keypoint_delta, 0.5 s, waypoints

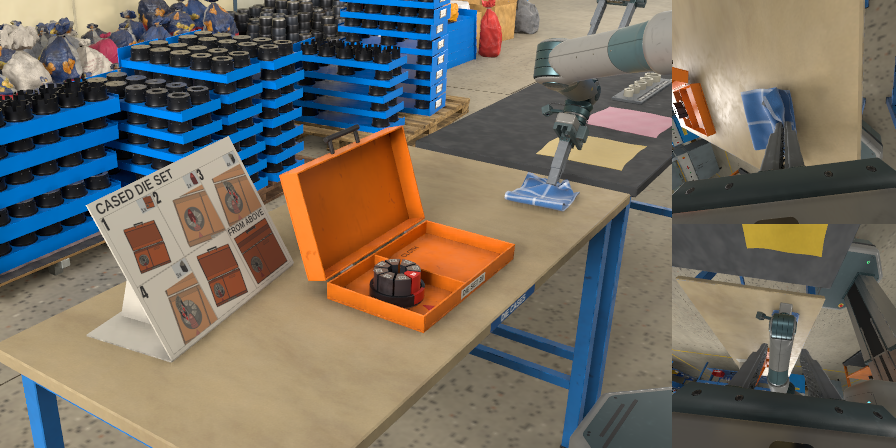R 702 430 2180, -40 75 -53, 79 0 -61, 60. L 560 760 1996, -35 79 -50, 47 61 64, 3. Base. Camera 1589, 0 40 92, 100 0 0

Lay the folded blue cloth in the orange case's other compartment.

R500500500 L502492500505509512489488491 B500500500
